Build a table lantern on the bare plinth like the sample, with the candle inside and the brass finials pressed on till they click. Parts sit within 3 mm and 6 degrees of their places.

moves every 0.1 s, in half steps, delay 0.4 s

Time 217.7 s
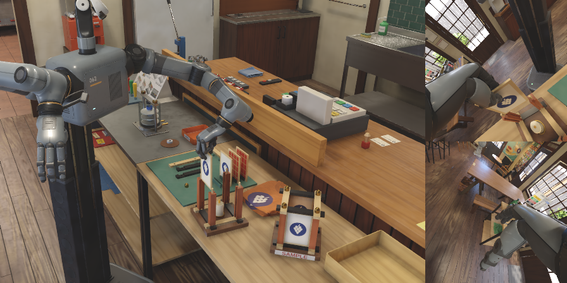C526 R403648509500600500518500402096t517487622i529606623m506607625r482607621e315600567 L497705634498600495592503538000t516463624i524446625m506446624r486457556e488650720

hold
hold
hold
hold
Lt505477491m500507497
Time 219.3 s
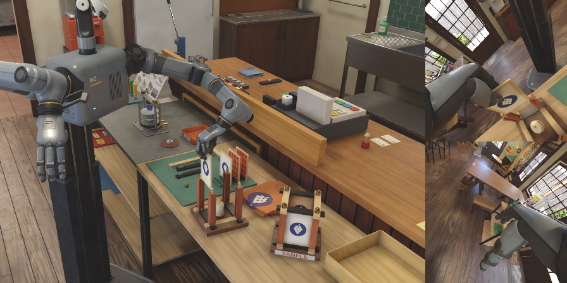C526 R403648509500600500518500402096t517487622i529606623m506607625r482607621e315600567 L497705633498600495592503538000t517463624i524446625m506445625r486457556e488651720

L499498503496498500500
L499498503496498500500
hold
L500500500
hold
hold
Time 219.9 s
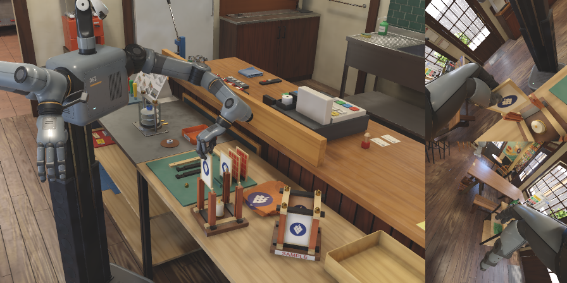C526 R403648509500600500518500402096t517487622i529606623m506607625r482607621e315600567 L497705633499600494592504539000t517463624i524446625m506445625r486457556e487651722

hold
L500502500
L500504500
L500506500
L500506500
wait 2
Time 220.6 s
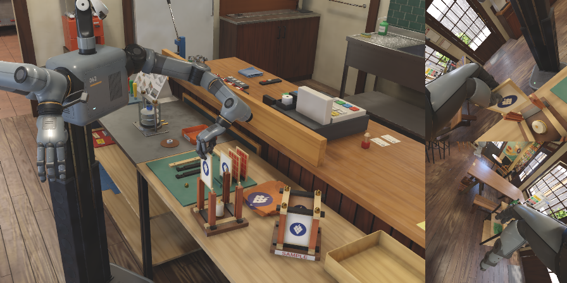C526 R403648509500600500518500402096t517487622i529606623m506607625r482607621e315600567 L497705633499600492592504540000t517463624i524446625m506445625r486457556e487651722

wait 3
L499500503
L498502505
L497504504
L497504504
L499504503
L500506500
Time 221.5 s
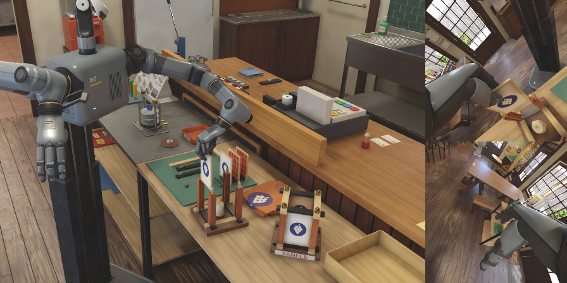C526 R403648509500600500518500402096t517487622i529606623m506607625r482607621e315600567 L497706634499600492592504540000t517463624i524446625m506445625r486457556e487651722

hold
hold
hold
hold
hold
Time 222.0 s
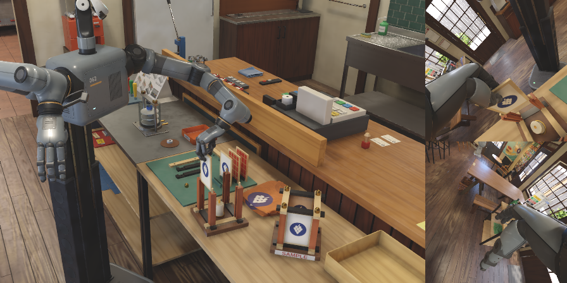C526 R403648509500600500518500402096t517487622i529606623m506607625r482607621e315600567 L497707634499600492592504540000t517463624i524446625m506445625r486457556e487652723

L503506496504500503500
L505514493506500504500
L505530491506500504500
L505546491506500504500
L502568495
L500586500
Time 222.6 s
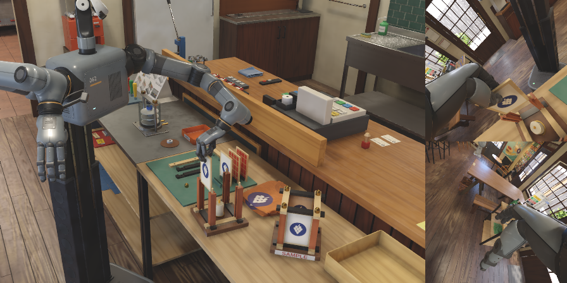C526 R403647509500600500518500402096t517487622i529606623m506607625r482607621e315600567 L497708634498600494592505540000t517463624i524446625m506445625r486457556e487652722

L499596503
L501594502
L500578500
L500556500
L498536501
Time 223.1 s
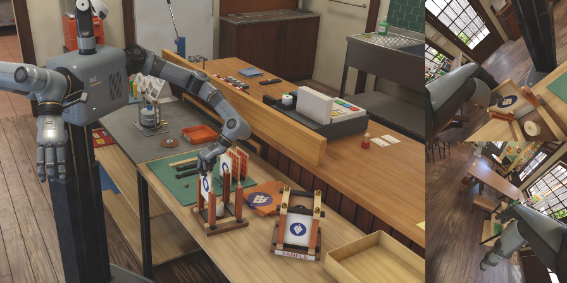C526 R403648509500600500518500402096t517487622i529606623m506607625r482607621e315600567 L498726632495600497591505540000t517463624i524446625m506445625r486457556e486658715

L498524501
hold
hold
hold
hold
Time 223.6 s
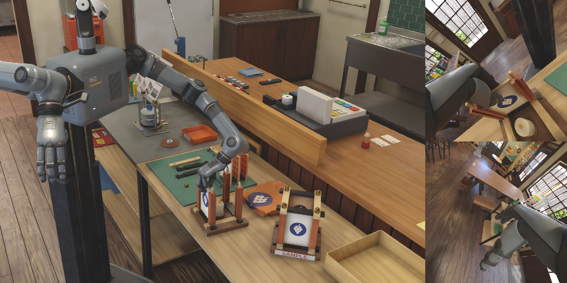C526 R403648509500600500518500402096t517487622i529606623m506607625r482607621e315600567 L498742632495600497591505540000t517463624i524446625m506445625r486457556e483666709

L500500500t502488496i499507497m500504498
Lt499500500i500501500m500501500
Lt500501500i500499500m500499500
Lt500501500i500499500m500498500
Lt501501500i500498500m500497500
Lt500502500i500497500m500497500
Lt500508499i501490499m500492500r500502504
L500500500t500506499i501492499r500503506
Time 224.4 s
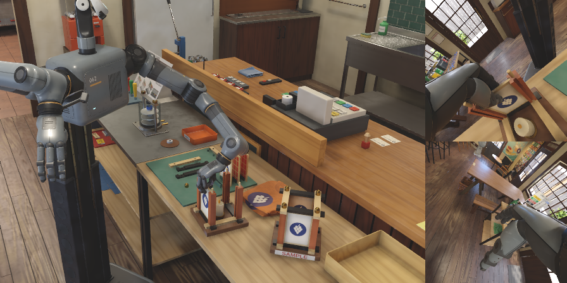C526 R402648509500600500518500402096t517487622i529606623m506607625r482607621e315600567 L497743632496600497591505540004t516465624i524444626m506444625r486457556e482666709

Lr500502507
Lt500501500r500501506
L500490500r500500504
L500476500
L502452504r500500501
L502426508r500500501
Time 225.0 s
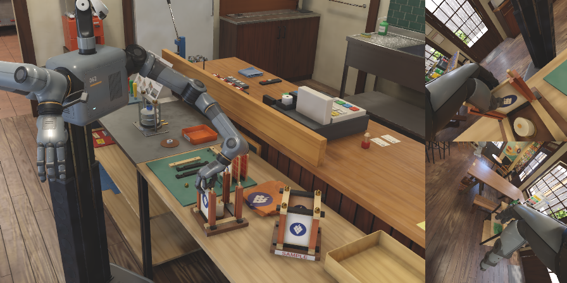C526 R403648509500600500518500402096t517487622i529606623m506607625r482607621e315600567 L498744632496600497591505540019t517471623i525435624m506436625r487460562e482667709

L507420528
L516430561502500499500
L523454589
L529478604
L530498608500498500500
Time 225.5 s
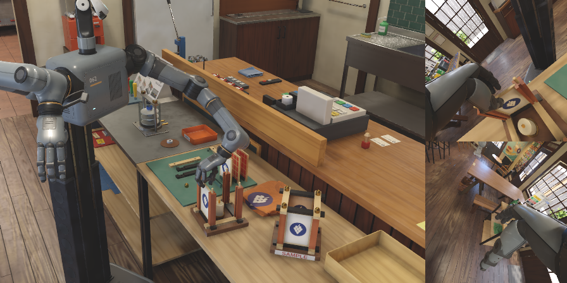C526 R403648509500600500518500402096t517487622i529606623m506607625r482607621e315600567 L498733633496600497591505540020t517471623i525435624m506435625r487460566e484662713

L529508608502498499500
L529514608
L529518604502498499500
L529522604
L530522606501500497500
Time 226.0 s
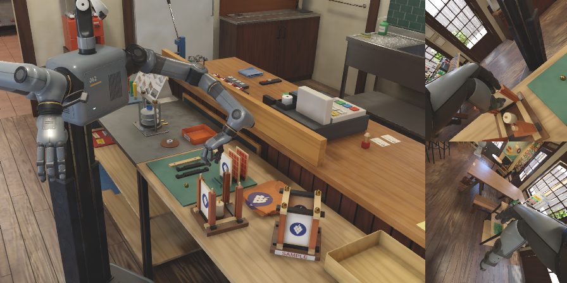C526 R403648509500600500518500402096t517487622i529606623m506607625r482607621e315600567 L504723653497600497591504541020t517471623i525435624m506435625r487460567e483653732

L530522606501500497500
L529524604502498499500
L526530599502498499500
L523538589
L517542563503500496500
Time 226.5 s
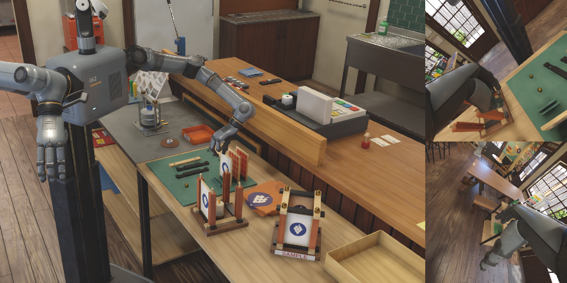C526 R403648509500600500518500402096t517487622i529606623m506607625r482607621e315600567 L513728686499600498591502542020t517471623i525435624m506435625r487460567e477649745

L509540531
L503530510502500499500
hold
L501502497
hold
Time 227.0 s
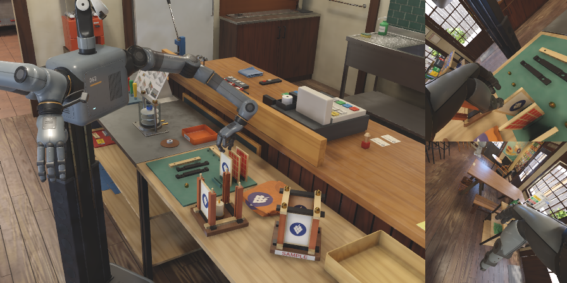C526 R403647509500600500518500402096t517487622i529606623m506607625r482607621e315600567 L520737710500600499590500543020t517471623i525435624m506435625r487460567e474651749

hold
hold
L496508497
L493516495500498500500
L496530495
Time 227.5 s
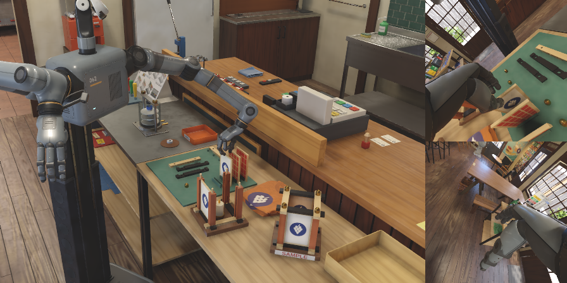C526 R403648509500600500518500402096t517487622i529606623m506607625r482607621e315600567 L521741711500600500590500543020t517471623i525435624m506435625r487460567e475653747

L499538498
L500534500
L499524503
L498514501
L500504500
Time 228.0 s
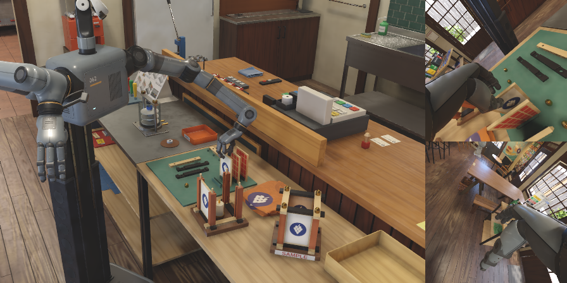C526 R403648509500600500518500402096t517487622i529606623m506607625r482607621e315600567 L520745710500600500590500544020t517471623i525435624m506435625r487460567e475655746

hold
hold
Lt500497500i500502500m500503500
Lt500495500i500504500m500506500
Li500504500
Lt500496500i500505500m500506500
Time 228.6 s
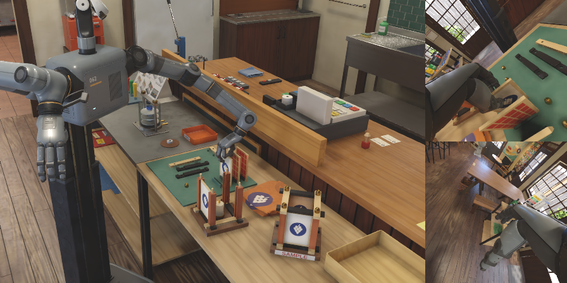C526 R403647509500600500518500402096t517487622i529606623m506607625r482607621e315600567 L520751710500600500590500544020t517471623i525435624m506435625r487460567e475658744

Lt500496500i500505500m500506500
Lt500496500i500505500m500506500
Lt500496500i500505500m500506499
Lt500501500i500505500m500501499
Lt500499500m500502499
